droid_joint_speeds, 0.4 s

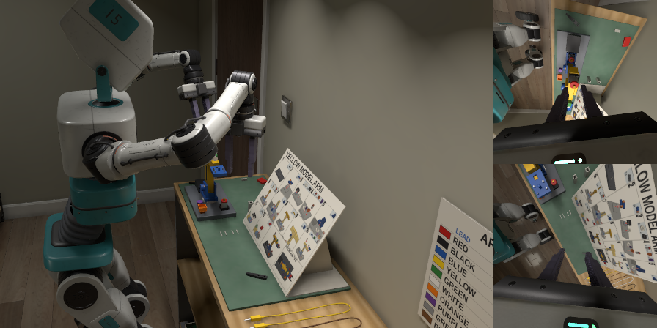R joints 121 48 -95 102 -66 103 0, 421 -230 1096, 0 0 -100, 82 -57 0, 52. L joints 115 61 -90 115 118 -80 -17, 410 166 1082, 12 -41 -90, 96 29 0, 32. Torso joints 342. Base. Camera 29 -1506 1706, 28 87 -40, 96 -29 3

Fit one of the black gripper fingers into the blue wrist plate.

[0.38, 0.27, -0.17, -0.06, 0.14, 0.22, -0.30, 0.59, -0.01, 0.20, -0.16, 0.00, -0.17, -0.28, 0.38, 0.77, 0.000, 0.000, 0.000, 0.000]
